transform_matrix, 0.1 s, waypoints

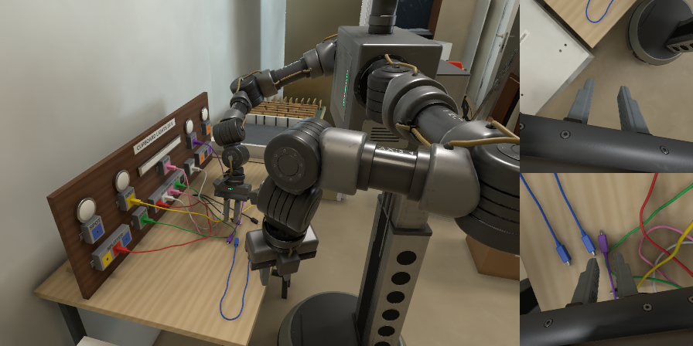R 451 61 894, 7 29 -95, 97 -24 0, 21. L 299 503 1101, 8 -24 -97, -94 -34 0, 32. Base. Camera 298 962 1572, 6 -87 -49, -100 -6 0
right matrix: 0.228 0.971 0.073 0.451 0.925 -0.240 0.295 0.061 0.304 0.000 -0.953 0.894; gripper: 0.021
left matrix: 0.328 -0.941 0.084 0.299 -0.909 -0.339 -0.242 0.503 0.257 0.003 -0.967 1.101; gripper: 0.032
base: 0.000 0.000 0.000

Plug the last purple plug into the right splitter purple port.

right matrix: 0.232 0.970 0.080 0.459 0.922 -0.245 0.299 0.103 0.310 0.004 -0.951 0.864
left matrix: 0.326 -0.942 0.084 0.299 -0.910 -0.337 -0.243 0.503 0.257 0.003 -0.966 1.101
